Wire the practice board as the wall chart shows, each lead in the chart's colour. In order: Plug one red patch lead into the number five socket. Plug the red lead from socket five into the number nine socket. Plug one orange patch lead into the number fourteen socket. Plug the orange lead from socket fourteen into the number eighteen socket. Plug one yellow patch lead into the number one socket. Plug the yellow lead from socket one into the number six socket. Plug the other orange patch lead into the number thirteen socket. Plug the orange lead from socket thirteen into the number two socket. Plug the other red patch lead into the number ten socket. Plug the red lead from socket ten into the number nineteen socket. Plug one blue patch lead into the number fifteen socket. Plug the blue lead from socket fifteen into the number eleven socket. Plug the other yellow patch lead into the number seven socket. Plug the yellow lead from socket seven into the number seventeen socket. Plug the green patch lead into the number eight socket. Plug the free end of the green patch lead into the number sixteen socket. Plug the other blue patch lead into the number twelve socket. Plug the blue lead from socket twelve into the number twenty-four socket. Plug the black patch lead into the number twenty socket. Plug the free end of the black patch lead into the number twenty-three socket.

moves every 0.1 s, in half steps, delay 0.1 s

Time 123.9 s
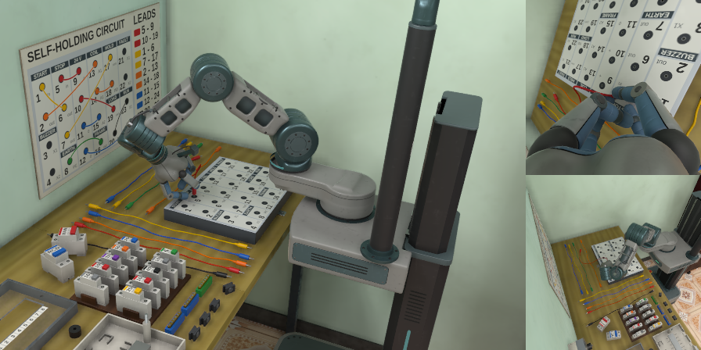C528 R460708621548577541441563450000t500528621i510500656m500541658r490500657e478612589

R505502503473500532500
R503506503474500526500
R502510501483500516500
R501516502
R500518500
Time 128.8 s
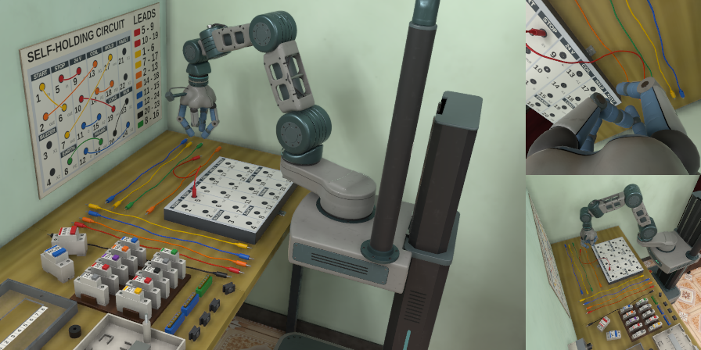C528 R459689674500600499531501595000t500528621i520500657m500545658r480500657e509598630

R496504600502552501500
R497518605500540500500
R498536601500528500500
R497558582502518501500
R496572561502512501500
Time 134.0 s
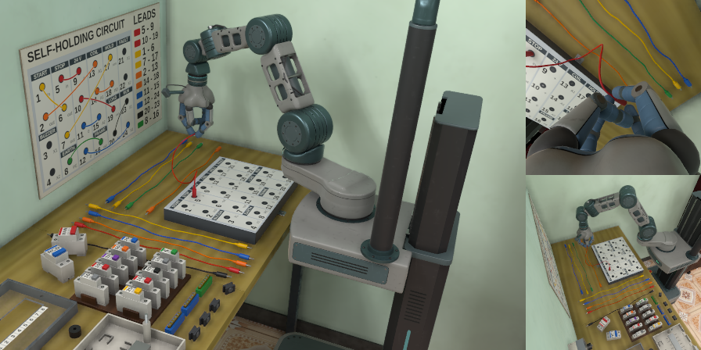C528 R458692672498600496528504596000t500528621i511500656m500542658r490500657e509598632

R512500445502428499500
R510498453501428498500
R509498459501426498500
R508500461500426500500
R509500459500426500500
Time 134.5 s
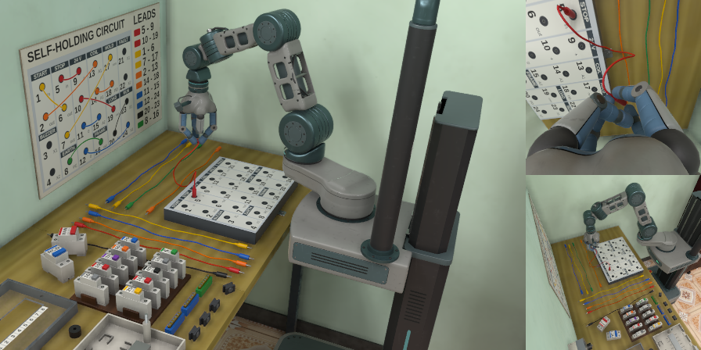C528 R460692660501600498462502593000t500528621i511500656m500542658r490500657e514594625

R511500459500426500500
R508500461500426500500
R508500461500426500500
R508498461500426500500
R510498461500426500500
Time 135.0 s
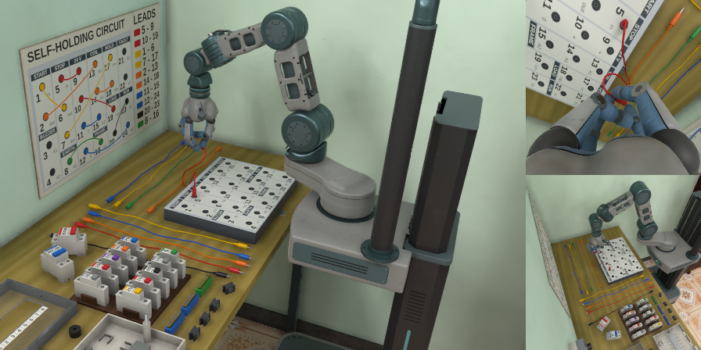C528 R463692649501600499412501548000t500528621i511500656m500542658r490500657e518592621

R510500461500426500500
R510500461499426502500
R508500461499428502500
R510498463500430500500
R509500467500436500500
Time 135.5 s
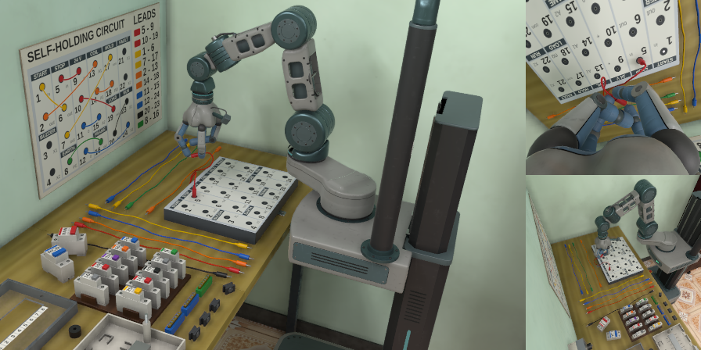C528 R466692639500600500402500482000t500528621i511500656m500542658r490500657e524590618

R505500474498452499500
R504500485498470499500
R502500494500486500500
R501500498
hold
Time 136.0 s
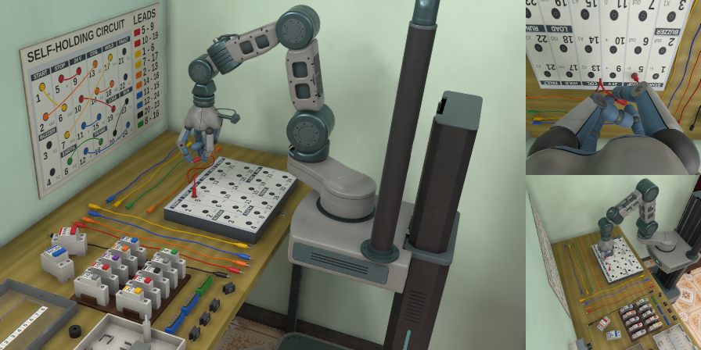C528 R466692635500600500409500458000t500528621i511500656m500542658r490500657e526590617

R500500500500500500500
hold
R500498500
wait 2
R503500503508500486500
R507502504515500469500
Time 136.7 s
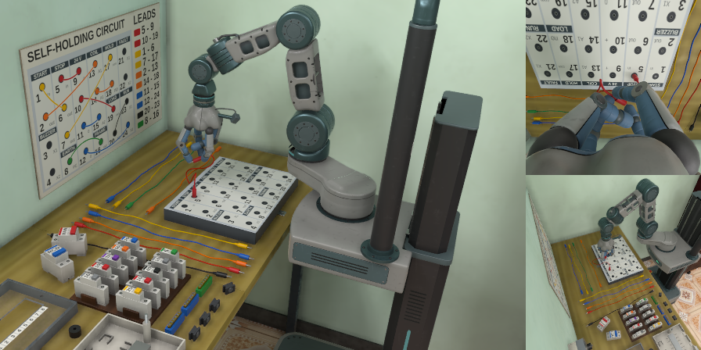C528 R467691636501600501409502458000t500528621i511500656m500542658r490500657e524590616

R509502504523500452500
R514502508528500441500
R515506506529500439500
R514516502527500445500
R513538499519500461500
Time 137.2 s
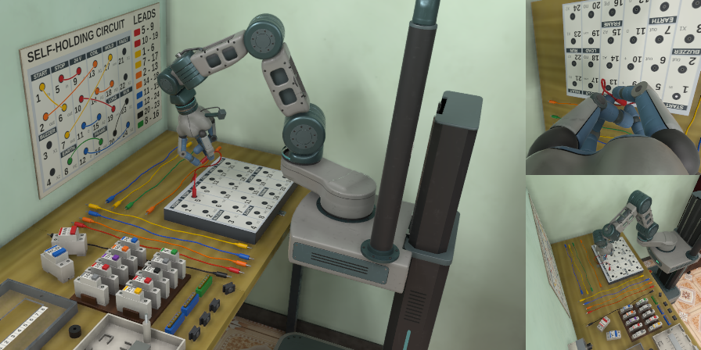C528 R471692638544587520421549463000t500528621i511500656m500542658r490500657e494601608

R511558499510500480500
R508560502504498491500
R506552502
R501538498
R500526500
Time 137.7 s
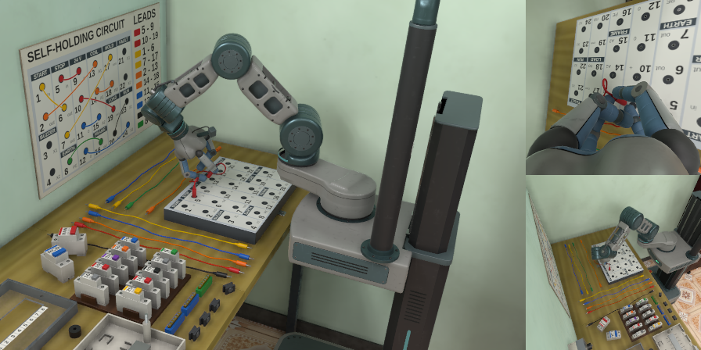C528 R473705638556578526429562466000t500528621i511500656m500542657r490500657e484609607

R498516499
R496508499
R492504498
R493504496
R491502496
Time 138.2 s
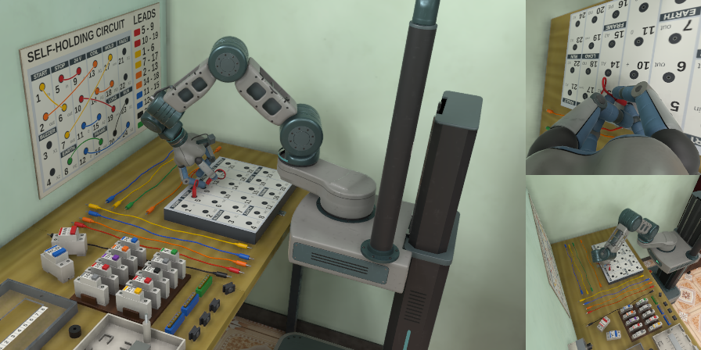C528 R472708638556579526429562466000t500528621i511500656m500542657r490500657e483610606

R493500496
R492498498503500497500
R492498498504500493500
R486496496506500487500
R483496493508500484500
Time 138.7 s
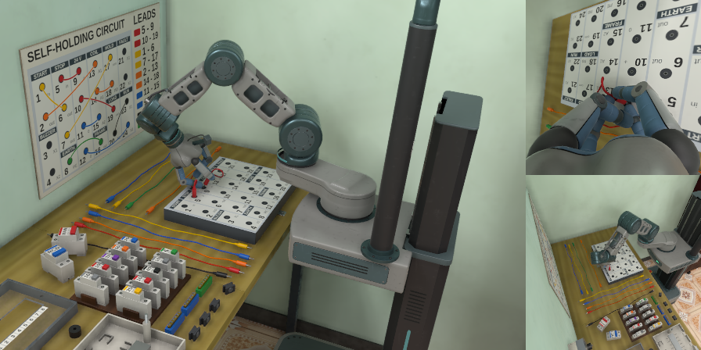C528 R470708637559576527431565468000t500528621i511500656m500542657r490500657e478615604

R482498489507500487500
R484500490504500493500
R489500495499500502500
R490502497494500513500
R496500501489498526500e577444545
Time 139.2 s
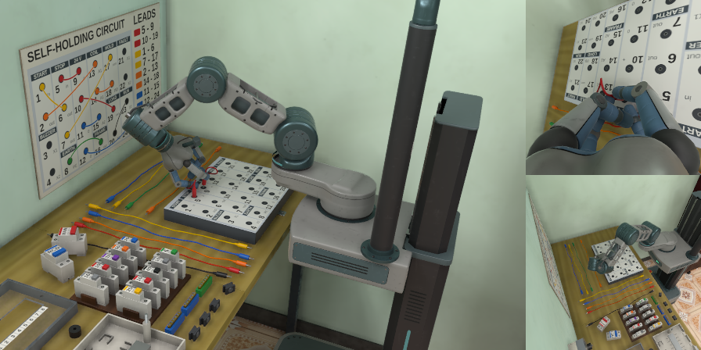C528 R466707635563572529434569470000t500528621i511500656m500542657r490500657e474619600

R503500503482500537500
R508502502480500538500
R506506500483502533500
R502512499489502520500
R502516501
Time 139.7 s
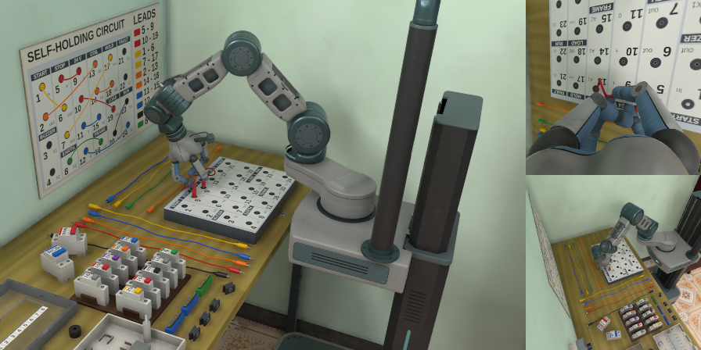C528 R466708635540590519419544463000t500528621i510500656m500542657r490500657e494605613

R499518502
R498518501m500499500
hold
hold
R500502500
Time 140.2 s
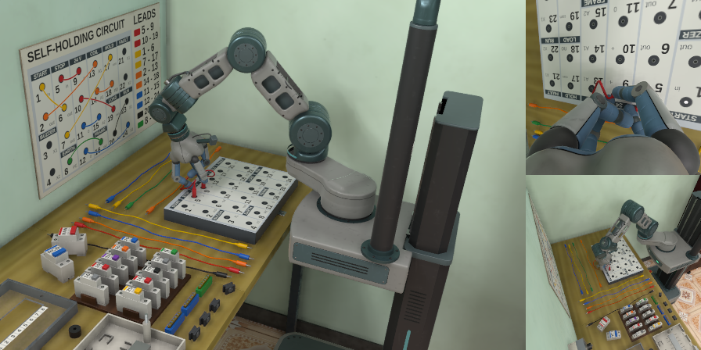C528 R466710635538591518418542462000t500528621i510500656m500541657r490500656e494605613

R500496500
R500496500
hold
hold
Ri508500500m500504500r492500500
hold
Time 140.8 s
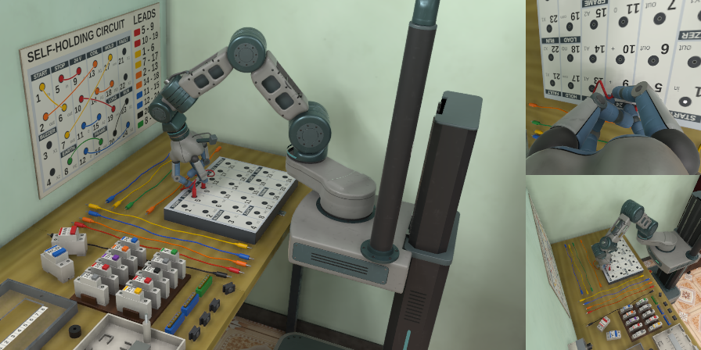C528 R466709635539591518418542462000t500528621i511500656m500541657r489500657e495605613

Ri508500500m500504500r492500500
Ri509500500r492500499
Ri504500501r495500501
Ri501500501r497500501
Rr500500501
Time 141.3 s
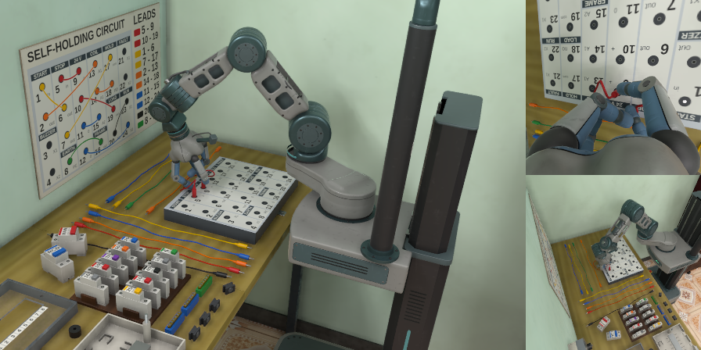C528 R466709635539591518418542462000t500528621i520500657m500545657r479500657e495605613

hold
hold
R502480501498500508500
R502458501494498515500
R497432495487494526500
R487418488481488534500
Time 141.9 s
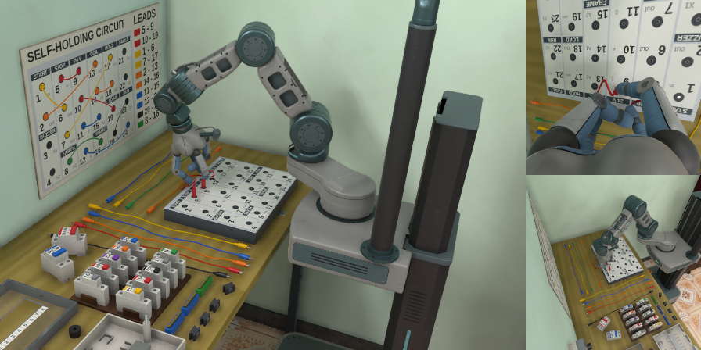C528 R465701635528595514415532459000t500528621i520500657m500545657r480500657e505599615

R464426472476476535500
R440446455475464533500
R411474439478454521500
R399494430483448510500
R397516427489446503500
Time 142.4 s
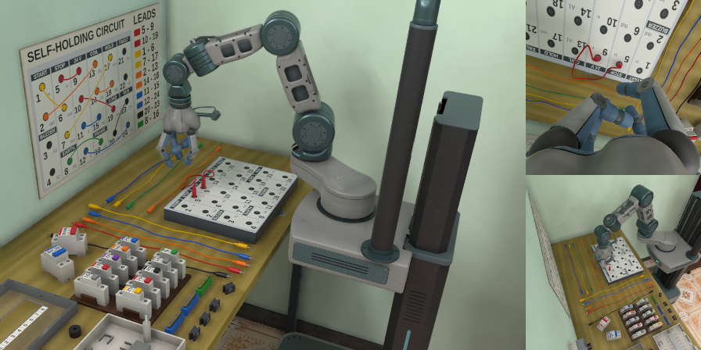C528 R447689622504600499430502428000t500528621i520500657m500545657r480500657e511595616

R404534431492448498500
R424558445495454497500
R443576458497462497500
R465568476498476499500
R482548489500488500500
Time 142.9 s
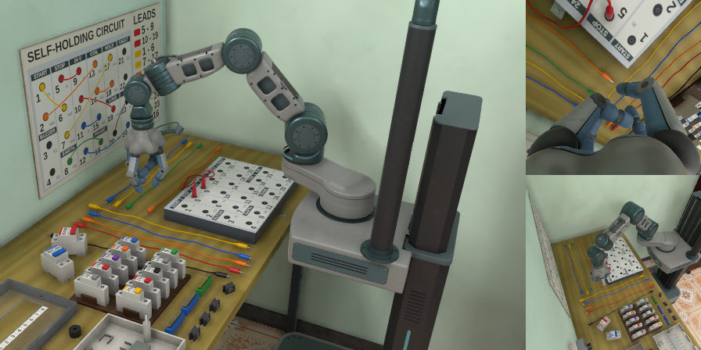C528 R429704608508600497462500408000t500528621i520500657m500545657r480500657e489607610

R494526498500496500500
hold
hold
hold
hold
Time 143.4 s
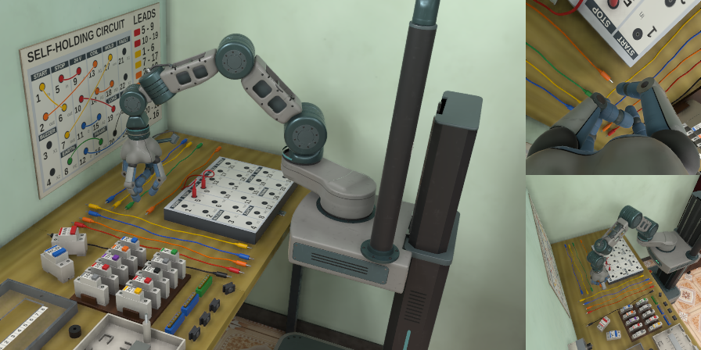C528 R429707608508600497464500407000t500528621i520500657m500545657r480500657e488609610

R505510514503498497500e498510506
R509520527506498493500
R514532539508496492500
R514540541510496492500
R510542532508496494500
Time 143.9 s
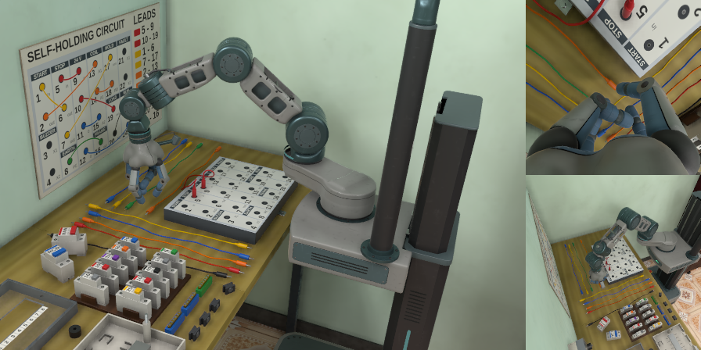C528 R431713615513599503466507406000t500528621i520500657m500545657r480500657e485613611

R504538516505498497500
R501534504
R502530501
R500524500
R500518500
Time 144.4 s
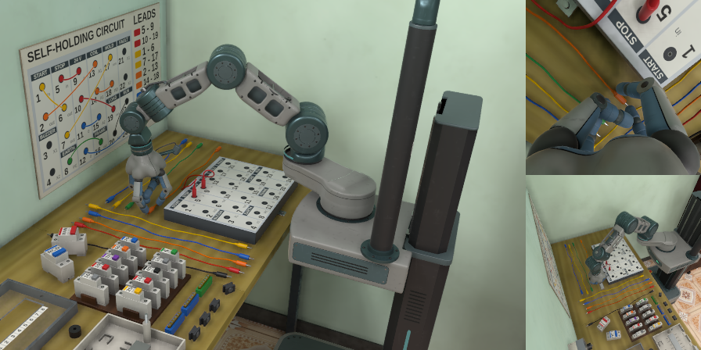C528 R432722618515599505467509406000t500528621i520500657m500545657r480500657e482617611

R500512500
R500506500
R500502500
R500502500
Rm500501501
hold
Ri492500500r508500500
Ri488500497m500495500r512500498
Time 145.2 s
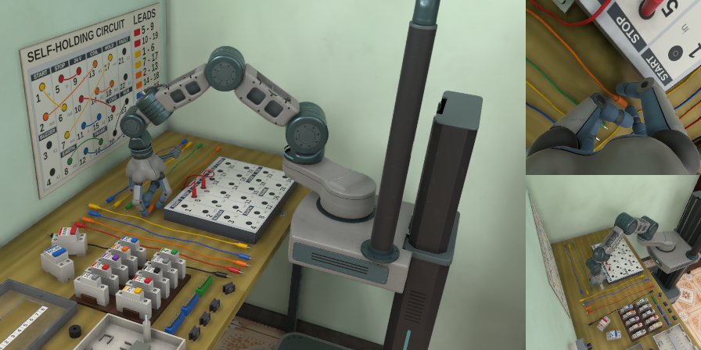C528 R432723617514599504467509406000t500528621i520500657m500545658r480500657e481617611

Ri487500497m500491500r512500497
Ri487500495m500488499r513500495
Ri486500494m500487499r515500493
Ri485500492m500487498r515500492
Rm500486497
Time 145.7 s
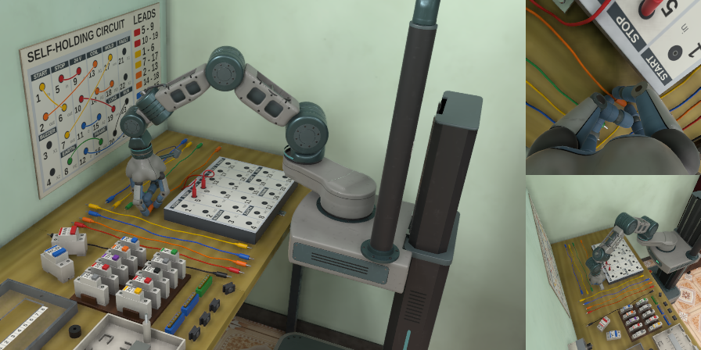C528 R432723617514599504467509406000t500528621i510500657m500542659r489500656e482617611

Ri485500491m500486496
Rm500488496
Rm500490496
hold
hold
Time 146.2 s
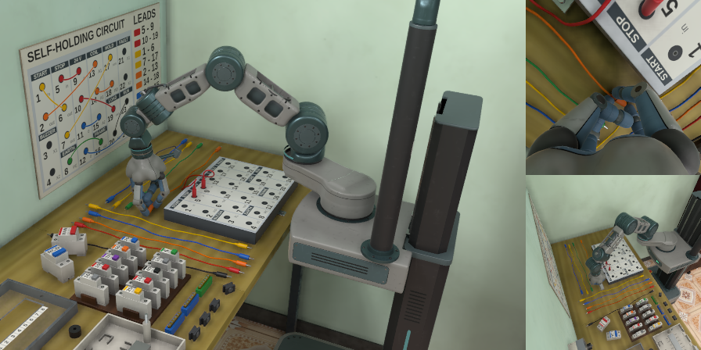C528 R432723617514599504467509406000t500528621i510500656m500542658r489500656e481617611

hold
R502484501500502500500
R504462501499506502500
R508428502499516504500m500502501
R516402502499528504500m500510503
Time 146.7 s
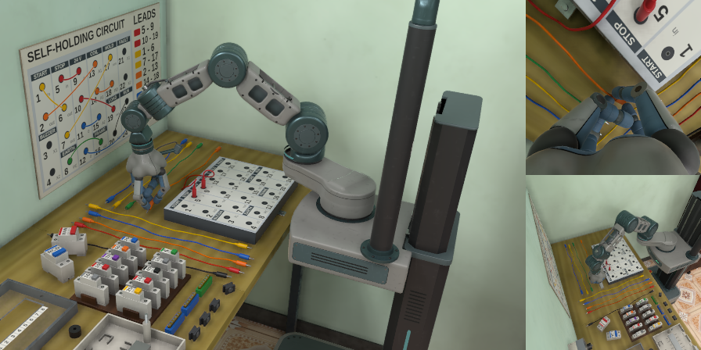C528 R433715618513599503462508408000t500528621i510500656m500535656r490500656e485613612

R526390505499542504500m500515504
R541396509499550504500m500516503
R564422517500554506500m500503500
R586452527500556506500m500495499
R605476542501556504500
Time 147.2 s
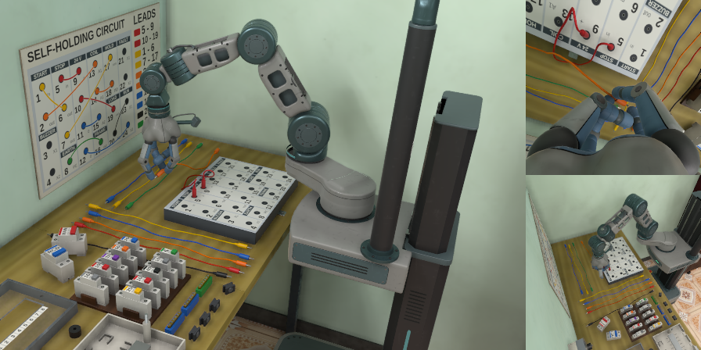C528 R446693621507600499425505434001t500528621i510500656m500548659r490500656e507597615

R612492554501556504500
R616498562501556504500e608474529
R616498564501556504500e607480524
R610498562503554503500e599484516
R597500555503548503500
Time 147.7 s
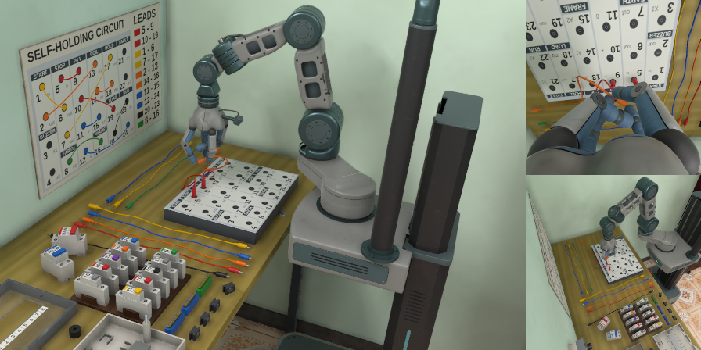C528 R476691637501600499402501480000t500528621i510500656m500543658r490500656e535590621

R572500542502536501500
R547500527502524501500
R521500514
R507500504500504500500
hold
